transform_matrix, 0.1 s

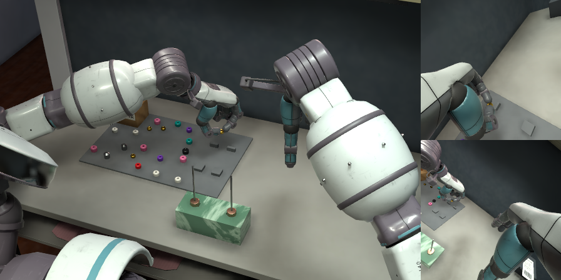R 590 -403 306, 0 0 -100, 100 0 0, 119, tips 21 -14 152, 30 130 154, 6 130 155. L 842 -178 90, 2 -1 -100, -77 64 -2, 0, tips 24 -44 133, 27 -72 135, 9 -55 81. Base. Camera -406 -519 1071, 76 22 -61, 26 -96 -3
right matrix: 0.000 1.000 0.000 0.590 1.000 0.000 0.001 -0.403 0.001 0.000 -1.000 0.306; gripper: 0.119; thumb: 0.021 -0.014 0.152; index: 0.030 0.130 0.154; middle: 0.006 0.130 0.155
left matrix: -0.640 -0.768 0.021 0.842 -0.768 0.640 -0.012 -0.178 -0.004 -0.024 -1.000 0.090; gripper: 0.000; thumb: 0.024 -0.044 0.133; index: 0.027 -0.072 0.135; middle: 0.009 -0.055 0.081
base: 0.000 0.000 0.000

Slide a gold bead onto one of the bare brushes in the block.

right matrix: 0.000 1.000 0.000 0.590 1.000 0.000 0.000 -0.403 0.000 0.000 -1.000 0.306
left matrix: -0.641 -0.767 0.010 0.793 -0.767 0.641 -0.009 -0.196 0.000 -0.013 -1.000 0.110; gripper: 0.001; thumb: 0.025 -0.047 0.132; index: 0.028 -0.070 0.134
